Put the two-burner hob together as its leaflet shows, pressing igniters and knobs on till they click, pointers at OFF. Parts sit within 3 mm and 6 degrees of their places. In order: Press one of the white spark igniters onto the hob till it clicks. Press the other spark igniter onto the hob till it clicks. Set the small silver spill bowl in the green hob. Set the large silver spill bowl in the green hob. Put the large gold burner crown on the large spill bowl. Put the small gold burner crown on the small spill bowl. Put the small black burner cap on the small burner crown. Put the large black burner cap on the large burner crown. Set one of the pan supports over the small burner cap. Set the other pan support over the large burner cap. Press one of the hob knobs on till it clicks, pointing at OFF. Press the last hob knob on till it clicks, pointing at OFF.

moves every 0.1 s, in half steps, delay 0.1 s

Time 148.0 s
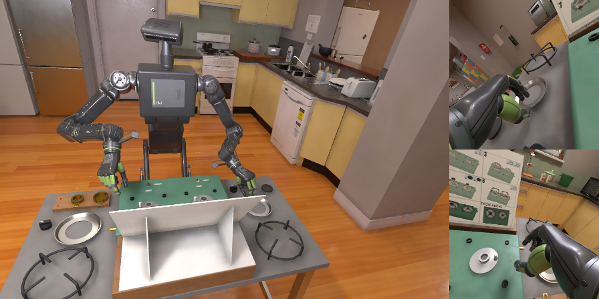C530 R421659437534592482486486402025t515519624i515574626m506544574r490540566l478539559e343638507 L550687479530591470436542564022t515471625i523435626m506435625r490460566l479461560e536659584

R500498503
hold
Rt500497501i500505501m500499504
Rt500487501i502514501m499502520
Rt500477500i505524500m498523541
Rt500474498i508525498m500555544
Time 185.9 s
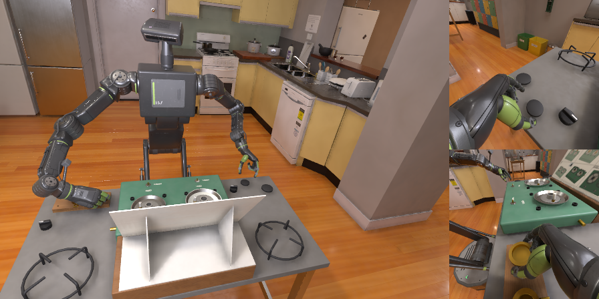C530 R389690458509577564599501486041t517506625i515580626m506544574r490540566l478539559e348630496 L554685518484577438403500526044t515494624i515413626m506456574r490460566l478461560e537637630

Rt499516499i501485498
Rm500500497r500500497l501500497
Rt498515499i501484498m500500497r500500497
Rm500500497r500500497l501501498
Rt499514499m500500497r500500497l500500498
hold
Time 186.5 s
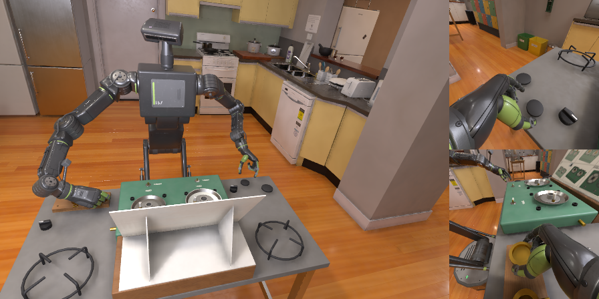C530 R389690458509577564599500486037t517510624i515579626m506544568r490540560l479539554e348630496 L554685518484577438403500526044t515494624i515413626m506456574r490460566l478461560e537637630

R498500501m500500497r500501497l500500498
R498488501e490488501
R498472501m500500497l500501499
R498460501
R501456502t501515499m500501498r499501499l500501499
R516456500502508499500
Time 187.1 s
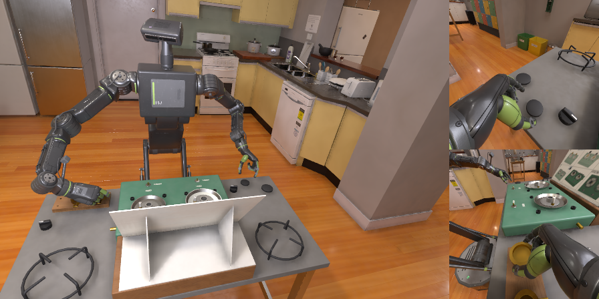C530 R389686458509577564599500486036t516510624i515578625m506544564r490541557l479540552e345627496 L554685517484577438403500526044t515494624i515413626m506456574r490460566l478461560e537637629

R533456498502518499500
R554456499500526500500r500502499l500501499
R568454497500532500500
R575454499500536497500
R578456499500536497500
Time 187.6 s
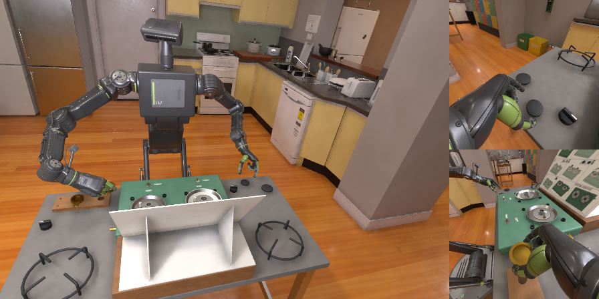C530 R400674457520577561595501468037t516510625i515578625m506545563r490543556l478541551e339625500 L554685517484577438403500526044t515494624i515413626m506456574r490460566l478461560e537637630

R578460497502536499500e485488507
R578466497502536499500
R580472498500536500500
R582478498500536500500
R585484499499536498500
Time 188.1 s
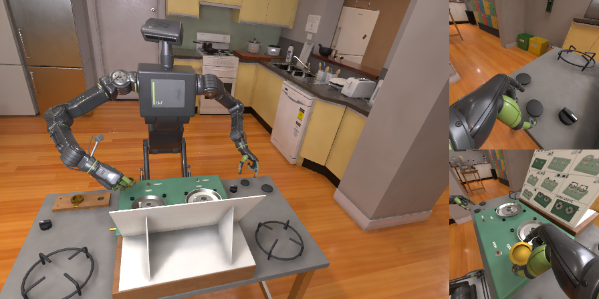C530 R422665456539577551579501439037t516510625i515578625m506545563r490543556l478542551e335623502 L554685518484577438403500526044t515494624i515413626m506456574r490460566l478461560e537637630

R585490499502536499500
R585494499502536499500
R588496499500536500500
R589498500500536500500
R589498500502536499500
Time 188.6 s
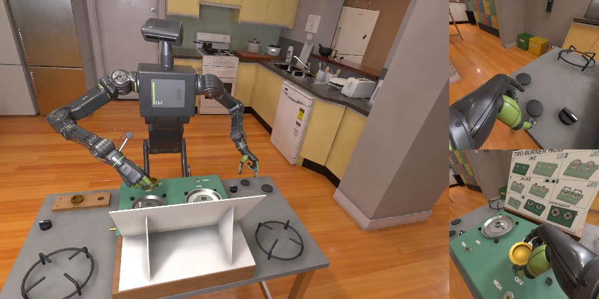C530 R447663454554577535555500416037t516510625i515578625m506545563r490543556l478542551e342624497 L554685518484577438403500526044t515494624i515413626m506456574r490460566l478461560e537637629

R588498499502536499500
R587500497500538500500
R587500497500538500500
R587500497500538500500
R587500497500538500500
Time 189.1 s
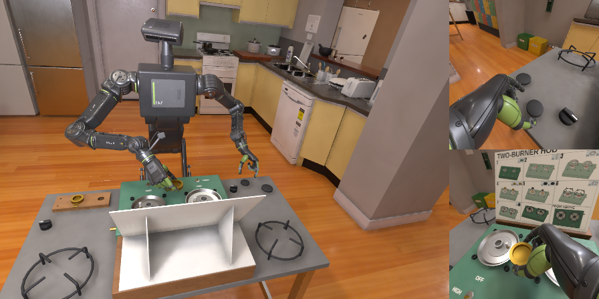C530 R472663453563576516524500403037t516510625i515578625m506545563r490543556l478542551e362636493 L554685518484577438403500526044t515494624i515413626m506456574r490460566l478461560e537637629

R587504497501538502500
R584504497501536502500e616522507
R575506499501532502500e606510510
R548514498498522501500
R520522499498510501500
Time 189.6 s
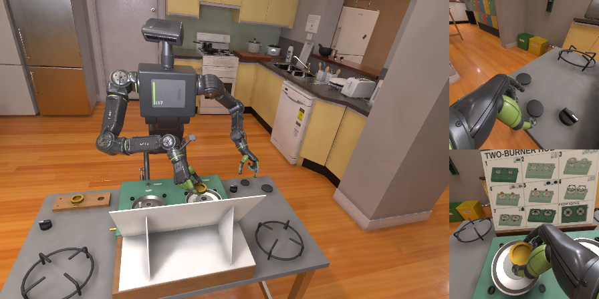C530 R495663452565576495492500400037t516510625i515578625m506545563r490543556l478542551e392645494 L554685518484577438403500526044t515494624i515413626m506456574r490460566l478461560e537637629

R503518500500504500500
hold
hold
hold
hold
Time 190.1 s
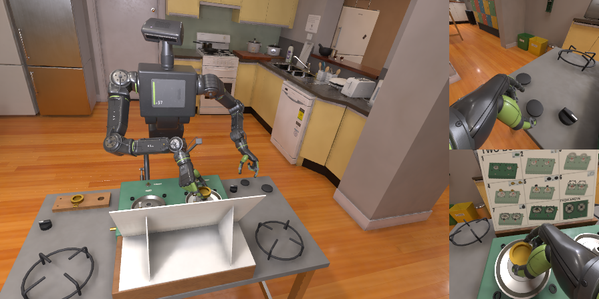C530 R498667451564576491487500401037t516510625i515578625m506545563r490543556l478542551e396646496 L554685517484577438403500526044t515494624i515413626m506456574r490460566l478461560e537637629

hold
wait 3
R494498500
hold
Rt502515499
hold
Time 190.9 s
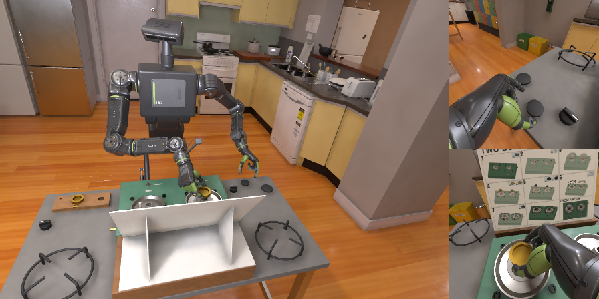C530 R498667451564576491487500401037t516510625i515578625m506545563r490543556l478542551e396646496 L554685518484577438403500526044t515494624i515413626m506456574r490460566l478461560e537637629

hold
R500502503501500502500
R501508504500500503500
R501510504500498503500
R501510504
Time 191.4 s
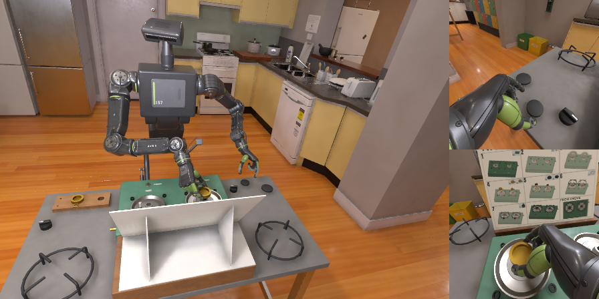C530 R498668452563577492487500401037t517510625i515578625m506545563r490543556l478542551e397646497 L554685518484577438403500526044t515494624i515413626m506456574r490460566l478461560e537637629

hold
hold
hold
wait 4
R497500500499500498500
hold
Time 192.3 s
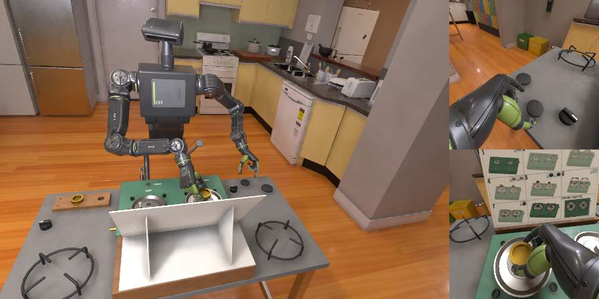C530 R498670452563577492488500401037t517510625i515578625m506545563r490543556l478542551e397647497 L554685518484577438403500526044t515494624i515413626m506456574r490460566l478461560e537637629

R497502500499500498500
R500504500t500515499
R498506501
R498504501
hold
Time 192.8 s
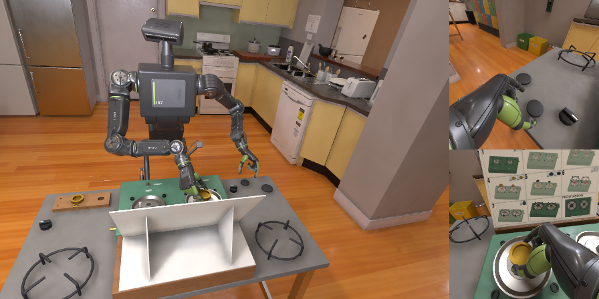C530 R499671452564577492488499401037t517510625i515578625m506545563r490543556l478542551e397647498 L554685518484577438403500526044t515494624i515413626m506456574r490460566l478461560e537637629

R498500501
hold
hold
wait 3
R497502500
R497508500
